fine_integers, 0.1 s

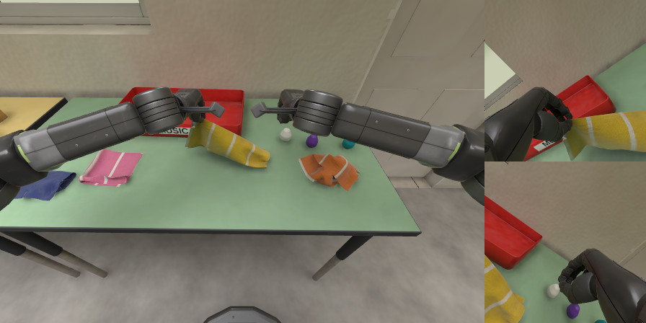R 620 -114 174, 40 4 -91, 92 -3 40, 0, tips 15 45 122, 20 54 125, 4 55 124, -13 51 122, -27 53 110. L 626 123 172, 40 -6 -92, -92 2 -40, 0, tips 16 -44 123, 21 -55 126, 4 -54 124, -13 -50 121, -27 -53 109. Base. Head 0 40. Camera 142 0 512, 68 0 -74, 0 -100 0
61982,-11407,17379,20319,19887,4660,0,1504,4456,12161,2045,5352,12482,389,5460,12357,-1257,5134,12189,-2742,5281,10953,62590,12307,17233,-19844,20508,-4780,0,1581,-4356,12266,2144,-5539,12556,384,-5383,12395,-1275,-5042,12130,-2750,-5263,10921,0,0,0,8,6978

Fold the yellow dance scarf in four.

62627,-11404,17692,20223,19793,4808,49,1504,3956,12461,2145,5152,12582,389,5460,12557,-1257,4734,12189,-2742,4881,10953,63188,12280,17595,-19753,20392,-4946,0,1599,-5164,11927,2028,-4805,12302,398,-5230,12320,-1274,-5096,12128,-2750,-5163,10921,-1,-1,0,18,6978
